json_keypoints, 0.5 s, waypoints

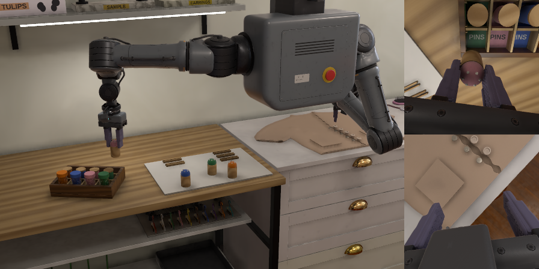R 307 -471 149, 36 -31 -88, -64 -77 0, 94. L 451 498 151, 0 0 -100, 64 77 0, 35. Camera -1267 833 812, 87 -35 -35, -38 -92 -2
{"right": {"points": [262.9, -433.5, 254.2, 343.3, -426.9, 148.6, 270.0, -514.3, 148.9]}, "left": {"points": [450.7, 498.5, 270.7, 468.1, 519.2, 150.7, 433.0, 477.3, 150.8]}}

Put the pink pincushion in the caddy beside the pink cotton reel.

{"right": {"points": [263.1, -433.3, 254.4, 343.5, -427.0, 148.8, 269.9, -514.0, 149.1]}, "left": {"points": [466.1, 562.9, 258.8, 478.7, 585.9, 138.9, 453.4, 540.9, 138.7]}}
